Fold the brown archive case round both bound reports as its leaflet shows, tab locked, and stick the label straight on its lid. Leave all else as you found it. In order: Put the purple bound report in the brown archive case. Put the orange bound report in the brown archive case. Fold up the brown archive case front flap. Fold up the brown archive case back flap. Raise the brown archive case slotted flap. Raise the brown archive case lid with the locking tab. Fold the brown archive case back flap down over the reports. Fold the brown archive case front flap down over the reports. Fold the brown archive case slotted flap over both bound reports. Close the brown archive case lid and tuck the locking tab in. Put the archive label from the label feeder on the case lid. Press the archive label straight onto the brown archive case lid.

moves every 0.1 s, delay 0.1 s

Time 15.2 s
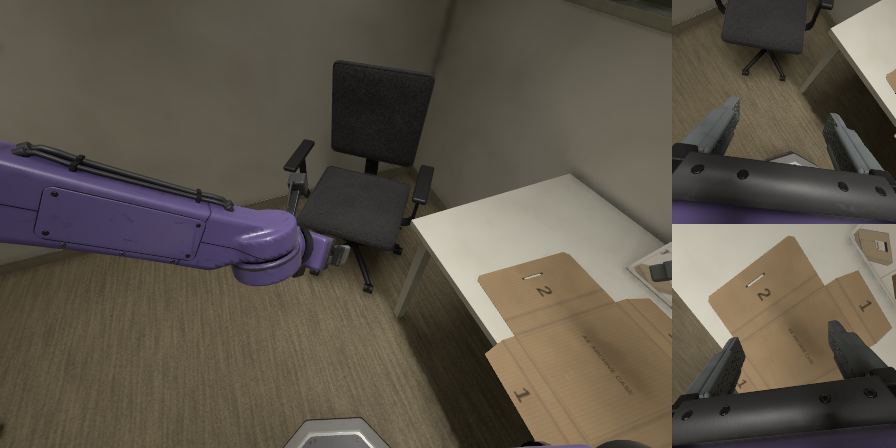C550 R651610310505593535599500486094e627587213 L491609328524579557592500462094e411521280 E498550

B533498430
R501501500 B535498427
B536497422
R501500499 B537497418
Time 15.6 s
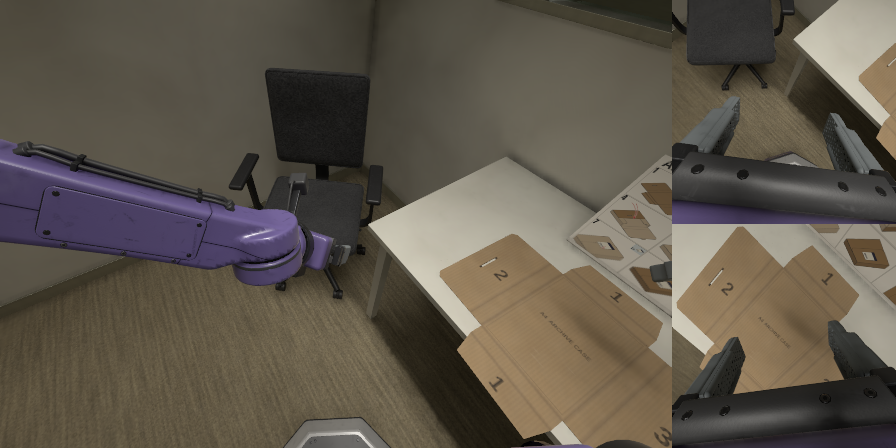C550 R651611310505593535599500486094e627587212 L491609328524579557592500462094e412521281 E498550

R501500499 B538497417
B540497417
B540497416
B539497416
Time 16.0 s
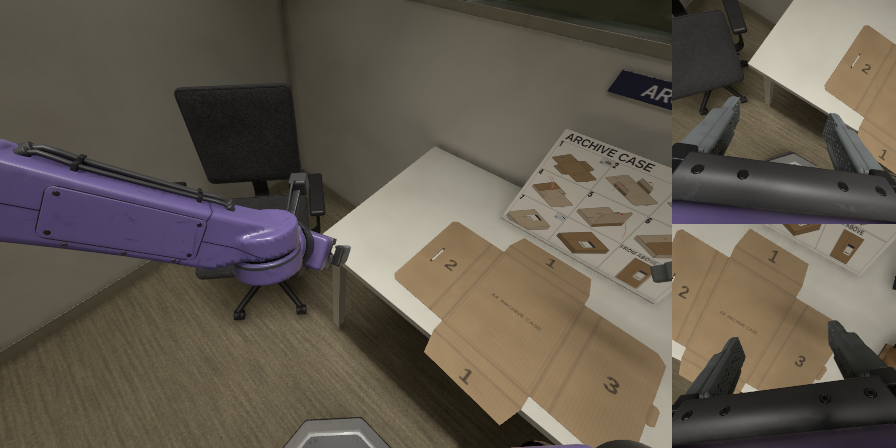C550 R651610310505593535599500486094e626587213 L491609328524579557592500462094e412521281 E498550

B538497418
B538497420
B537497423
B535497426
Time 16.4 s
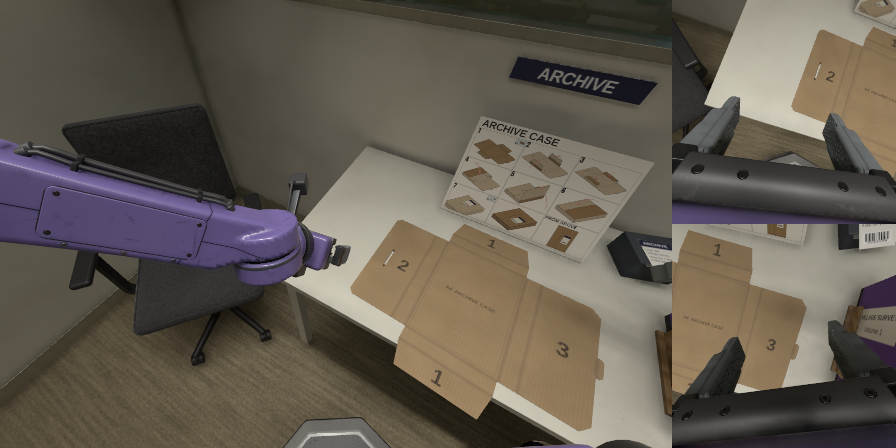C550 R651611310505593535599500486094e626587213 L491609328523579557592500462094e412521281 E498550

B532497430
B530497436
R500500499 B528498442
B525498449
